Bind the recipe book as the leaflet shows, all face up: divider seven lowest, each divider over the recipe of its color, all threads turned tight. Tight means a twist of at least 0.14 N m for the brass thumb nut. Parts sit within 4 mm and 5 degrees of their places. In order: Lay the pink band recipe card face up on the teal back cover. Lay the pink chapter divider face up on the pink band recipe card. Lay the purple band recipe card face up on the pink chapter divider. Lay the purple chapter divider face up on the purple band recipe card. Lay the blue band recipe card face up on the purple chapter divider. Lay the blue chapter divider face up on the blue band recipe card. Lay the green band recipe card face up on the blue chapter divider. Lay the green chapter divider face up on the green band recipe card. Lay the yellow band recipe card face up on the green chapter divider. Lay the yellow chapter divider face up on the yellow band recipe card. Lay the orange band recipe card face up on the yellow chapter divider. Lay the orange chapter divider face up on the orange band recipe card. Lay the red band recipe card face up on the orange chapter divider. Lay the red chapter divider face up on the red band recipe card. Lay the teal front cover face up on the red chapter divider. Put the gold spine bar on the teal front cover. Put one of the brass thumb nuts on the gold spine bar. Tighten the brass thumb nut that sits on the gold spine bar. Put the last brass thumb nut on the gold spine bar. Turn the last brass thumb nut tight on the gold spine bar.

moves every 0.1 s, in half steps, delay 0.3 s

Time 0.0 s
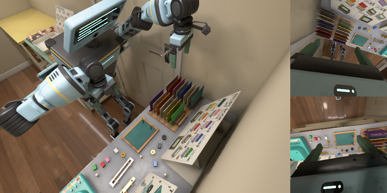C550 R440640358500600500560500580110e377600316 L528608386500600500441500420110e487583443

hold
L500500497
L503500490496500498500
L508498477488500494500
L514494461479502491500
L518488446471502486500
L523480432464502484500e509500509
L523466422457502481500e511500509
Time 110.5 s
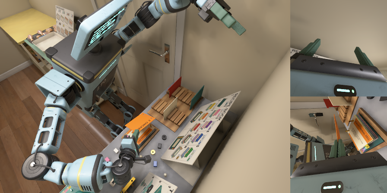C550 R470671331519534592506593465002e383643287 L559560351544534417436447444110e496582448

R499528498510504515500
R500518500
hold
hold
hold
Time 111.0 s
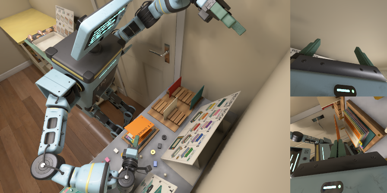C550 R469681329516522596483597481002e387647288 L559560350544534417436447444110e496582448

R500506500
R501512502500498503500
R501518502498498504500
R501518502497500502500
R498512501
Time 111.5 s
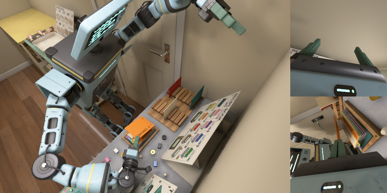C550 R469683329516522596482596481002e387648288 L559560351544534417436447444110e496582448

R498504501
hold
hold
R500500500501500502540
R500500500501500502540
R500500500500500500540
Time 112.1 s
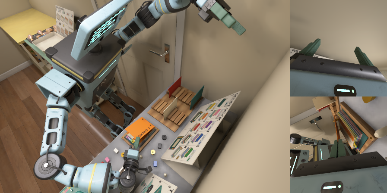C550 R469686329516524596481596479002e388649289 L559560351544534417436447444110e496582448

R500500500500500500528
hold
hold
R499500498500500500520
R489500491
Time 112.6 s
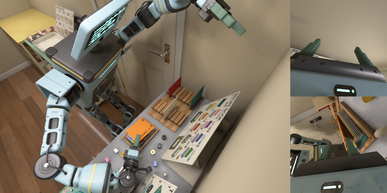C550 R469686329516524596480596479043e388649289 L559560351544534417436447444110e496582448

R476500483
R460498475
R455492471498500497494
R471472484491498487500
R496452501483494476493
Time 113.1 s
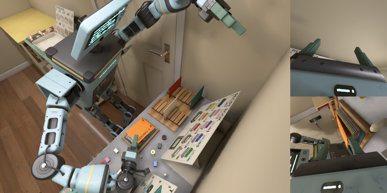C550 R465686327516524596480596479063e386648288 L559560351544534417436447444110e496582448

R516446516479494471500
R526450526478494469495
R533460533479494471500
R540466535479494471494
R543474540478494469500e520486498
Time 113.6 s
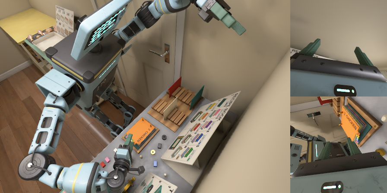C550 R462676326518533593499594467046e378643287 L559560351544534417436447444110e496582448

R545478542478496469494
R547482542479496471500
R547486542479494471494
R549490541478494469500
R550494543478496469494
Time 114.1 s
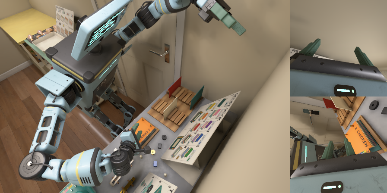C550 R474668337524545586526582449034e382640287 L559560351544534417436447444110e496582448

R549496544479496471500
R550498543481496470496
R550502543480496468500e542494507
R550506543478494469500
R549510541478494469500
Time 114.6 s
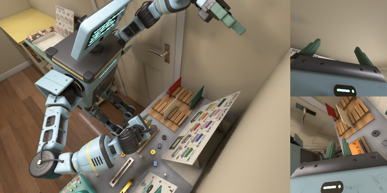C550 R487666348534554577550559437018e392639288 L559560351544534417436447444110e496582448

R549514541479496471500
R546518541479496471500
R541524537478496469500
R534532527478496469500
R526534519482496471500
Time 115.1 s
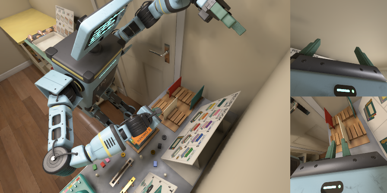C550 R501669360546557568566529431018e404639290 L559560351544534417436447444110e496582448

R515540511486496480500
R506542505493498490500
R501534502498500497500e501508502
R500520500
R500508497
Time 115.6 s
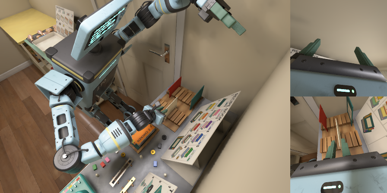C550 R508678366557555561573501431018e410642293 L559560351544534417436447444110e496582448

hold
hold
R500500500
R500500500500500500481
hold
hold
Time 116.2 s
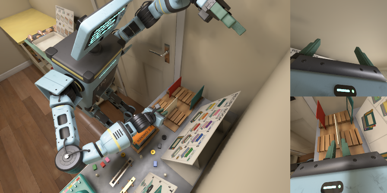C550 R508682366557555561573500431018e411644293 L559560351544534417436447444110e496582448

hold
R500496500
R500470500
R500440500
R500416500
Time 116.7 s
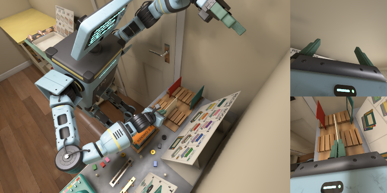C550 R508682366557555561573500431001e411644293 L559560351544534417436447444110e496582448

R500404500
R496404498502500503500e500454497
R491414494506502508500e499458498
R480438482512502516500e485474493
R468460469519504526500
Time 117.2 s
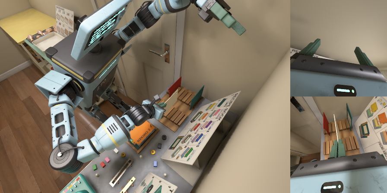C550 R508662366557555561573500431001e411637292 L559560351544534417436447444110e496582448

R461478462523504528500
R457488460523504528500
R457502460521504529500
R458506459521504529500
R458514459521504529500
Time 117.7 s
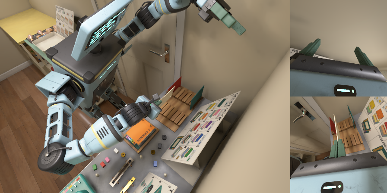C550 R500650359548556567568525431001e406631290 L559560351544534417436447444110e495582448

R458516459521504529500
R458520461521504529500
R459522463521506529500
R461526462521506529500
R462528463521504529500e472506498
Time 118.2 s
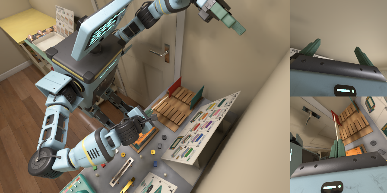C550 R488652348536553576554555436001e395634288 L559560351544534417436447444110e495582448

R466532466522504531500
R467536467521504529500
R467540472523504528500
R470540472523504528500
R474544474521504529500
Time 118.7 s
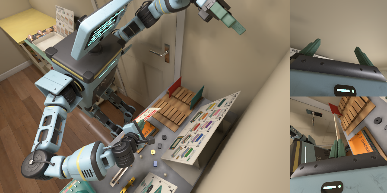C550 R478660338526546585532579448001e387637287 L559560351544534417436447444110e496582448

R478544479521504529500
R482544486521506529500
R487544489521506529500
R491540491521504529500
R495536496520504528500
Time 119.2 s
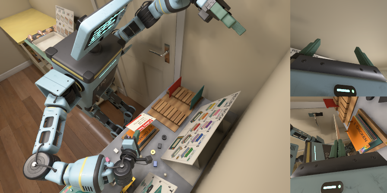C550 R471672331519534592506593465001e384642287 L559560351544534417436447444110e496582448

R497532500514502520500
R498524501507500510500
R500512500
hold
hold
